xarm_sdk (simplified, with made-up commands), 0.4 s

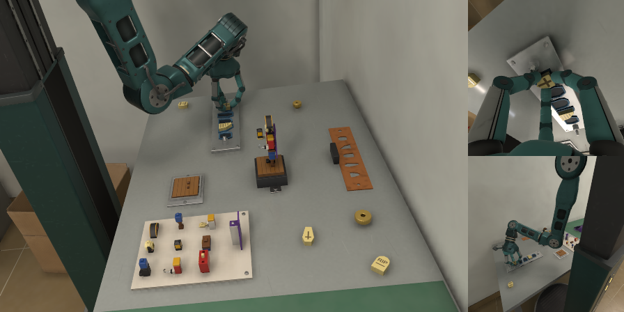R 281 245 29, -3 -1 -100, 47 -88 -1, 20, tips 0 -18 152, 16 9 152, -17 10 153. Base. Camera 288 -851 622, -1 81 -58, 99 -8 -12
arm.set_servo_cartesian([281.1, 245.4, 28.9, -179.6, 1.8, 27.9])
arm.set_gripper_position(118)
arm.move_thumb(0.0, -18.0, 152.3)
arm.move_index(15.7, 9.1, 152.4)
arm.move_middle(-16.9, 9.7, 152.6)
base.move(0.0, 0.0, 0.0)

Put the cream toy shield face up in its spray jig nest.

arm.set_servo_cartesian([281.0, 245.4, 27.5, -179.6, 1.7, 27.9])
arm.set_gripper_position(169)
arm.move_thumb(0.0, -22.6, 152.3)
arm.move_index(18.6, 10.8, 152.3)
arm.move_middle(-21.5, 12.1, 152.4)
base.move(-0.1, 0.0, 0.0)
